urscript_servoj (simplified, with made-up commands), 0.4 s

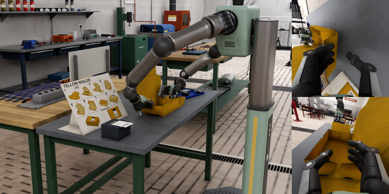R joints 44 30 -79 47 -37 64 89, 526 -82 86, 0 99 -14, 96 4 26, 39, tips 0 -29 145, 23 28 147, 0 28 147, -23 28 147. L joints 63 56 -108 73 -27 44 27, 491 272 73, 1 -78 -63, -1 63 -78, 31, tips 0 25 145, 23 -24 147, 0 -24 147, -23 -24 147. Torso joints 876. Base. Camera -502 2035 661, 48 -85 -24, -87 -49 0
right: servoj([0.7644, 0.5289, -1.3871, 0.8140, -0.6378, 1.1183, 1.5543])
right: rq_move(175)
right: set_thumb([0.000, -0.029, 0.145])
right: set_index([0.023, 0.028, 0.147])
right: set_middle([0.000, 0.028, 0.147])
right: set_ring([-0.023, 0.028, 0.147])
left: servoj([1.1040, 0.9826, -1.8854, 1.2750, -0.4649, 0.7758, 0.4665])
left: rq_move(193)
left: set_thumb([0.000, 0.025, 0.145])
left: set_index([0.023, -0.024, 0.147])
left: set_middle([0.000, -0.024, 0.147])
left: set_ring([-0.023, -0.024, 0.147])
set_torso([0.876])
set_base([0.000, 0.000, 0.0000])

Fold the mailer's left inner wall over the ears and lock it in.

right: servoj([0.7618, 0.5073, -1.4077, 0.7657, -0.6317, 1.1476, 1.5601])
right: rq_move(169)
right: set_thumb([0.000, -0.033, 0.145])
left: servoj([1.1592, 0.9930, -1.8822, 1.4363, -0.4543, 0.6563, 0.5676])
left: rq_move(173)
left: set_thumb([0.000, 0.031, 0.145])
left: set_index([0.023, -0.030, 0.147])
left: set_middle([0.000, -0.030, 0.147])
left: set_ring([-0.023, -0.029, 0.147])
set_base([0.000, 0.000, 0.0001])
